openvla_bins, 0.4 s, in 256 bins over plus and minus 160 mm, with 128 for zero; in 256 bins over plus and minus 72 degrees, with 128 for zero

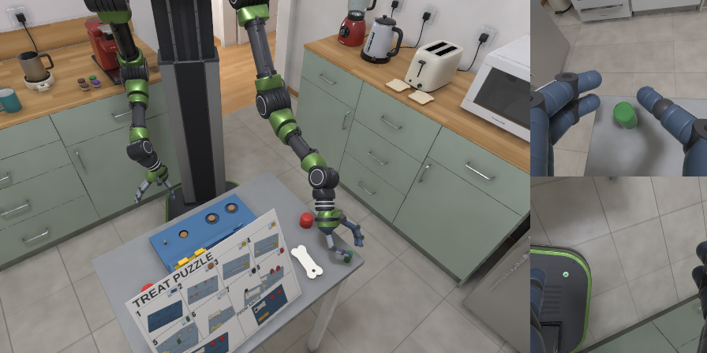R -464 93 1436, -19 90 40, -86 5 -51, 126, tips 0 -75 146, 12 74 147, -12 74 147. L 272 221 1056, 63 77 8, -73 62 -27, 31, tips 0 25 145, 12 -23 146, -12 -23 146. Base. Camera 1826, 4 -70 -71

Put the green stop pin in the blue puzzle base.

128 128 128 128 128 128 255 128 128 128 128 128 128 128 128 128 128 129 129 128 128 128 63 128 128 128 128 128 128 128 128 128 128 128 128
